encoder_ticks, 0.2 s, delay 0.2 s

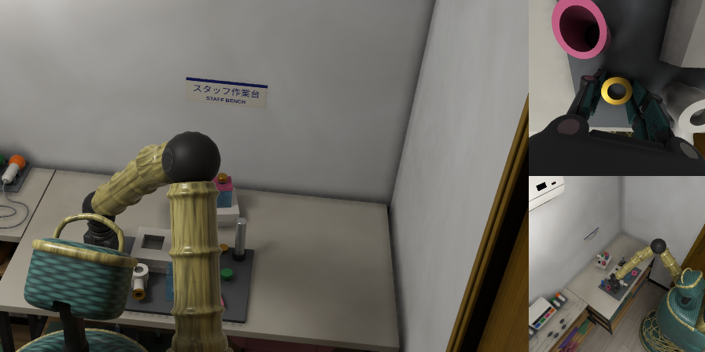R joints 145 -3 32 109 -24 -42 66, 637 70 29, 0 0 -100, -33 -95 0, 44. Torso joints 442. Camera -860 -258 1481, 81 -4 -59, 0 -100 7
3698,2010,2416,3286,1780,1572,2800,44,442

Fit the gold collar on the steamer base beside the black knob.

3715,2020,2421,3281,1787,1547,2792,38,442
